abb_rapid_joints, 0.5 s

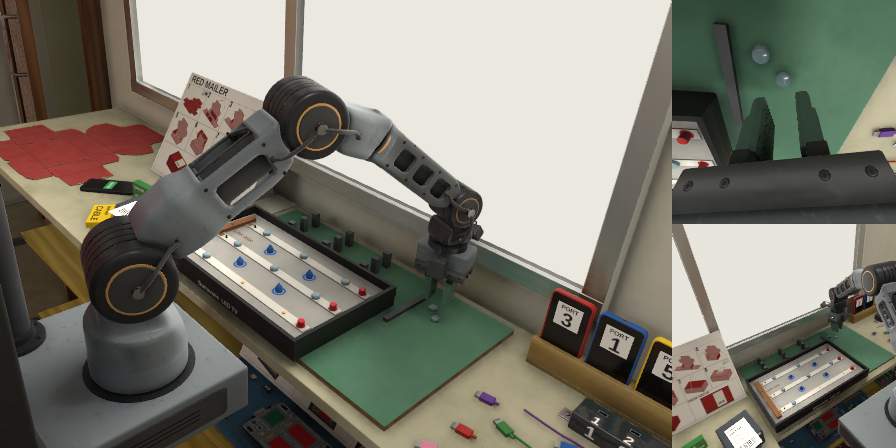R joints 17 46 81 0 52 -32, 577 -157 78, 0 0 -100, 27 -96 0, 24. Torso joints 538. Base. Camera -227 -667 698, 63 62 -47, 72 -69 6
MoveAbsJ [16.9,46.3,81.2,0.0,52.3,-32.4], vmax, fine, tool0;
g_MoveTo 23.9;
Set_torso [537.9];
Set_base [0.0,0.0,0.0];

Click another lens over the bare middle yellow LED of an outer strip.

MoveAbsJ [16.9,51.1,81.3,0.0,47.5,-32.4], vmax, fine, tool0;
Set_base [-0.1,0.0,0.0];
